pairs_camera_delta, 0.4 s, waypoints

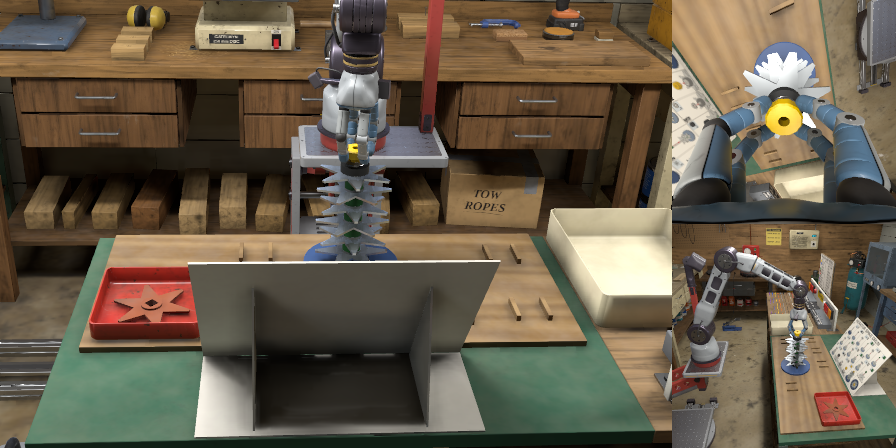R 37 -130 1526, -3 89 46, 24 -44 87, 25, tips 19 -20 147, 18 21 147, -18 18 147, -18 -18 147. Base. Camera 844, 3 -88 -47

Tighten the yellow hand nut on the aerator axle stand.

position x=+0 y=+1 z=+1 rotation rx=-0.7 ry=+34.6 rz=+17.7 grip=-17 thumb thumb_x=+0 thumb_y=+24 thumb_z=-10 index index_x=+0 index_y=-32 index_z=-16 middle middle_x=+0 middle_y=-27 middle_z=-12 ring ring_x=+0 ring_y=+25 ring_z=-11 | base forward=+0 left=+0 turn_left=+0.0
